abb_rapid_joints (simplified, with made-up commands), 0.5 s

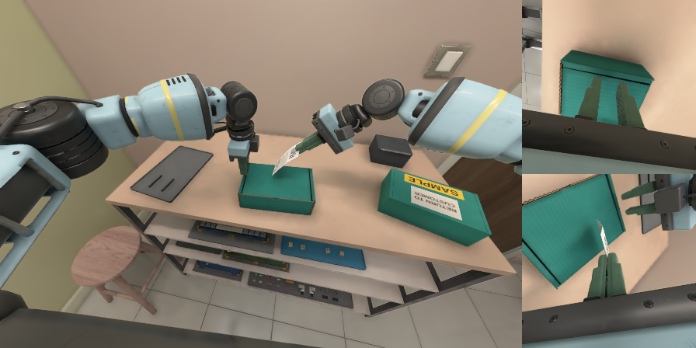R joints 122 35 -94 83 123 -53 -130, 602 -64 189, 13 69 -71, 13 70 71, 0. L joints 121 20 -96 77 94 -86 -35, 583 99 116, 4 0 -100, 100 -4 4, 22. Torso joints 420. Base. Head 6 44. Camera 189 8 481, 71 7 -70, 10 -99 0
T_ROB_R: MoveAbsJ [121.6,34.9,-94.0,83.3,122.5,-53.2,-130.3], v10, fine, tool0;
T_ROB_R: g_MoveTo 0.0;
T_ROB_L: MoveAbsJ [121.1,20.3,-95.6,77.5,94.1,-86.3,-35.2], v10, fine, tool0;
T_ROB_L: g_MoveTo 21.7;
Set_torso [419.8];
Set_base [0.0,0.0,0.0];
Set_head [5.8,44.3];

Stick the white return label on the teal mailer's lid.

T_ROB_R: MoveAbsJ [115.7,31.2,-92.5,81.5,123.0,-54.5,-139.2], v150, fine, tool0;
T_ROB_L: MoveAbsJ [120.4,18.1,-95.5,76.0,93.7,-86.1,-34.4], v40, fine, tool0;
Set_base [-0.1,0.0,0.0];
Set_head [5.8,44.2];
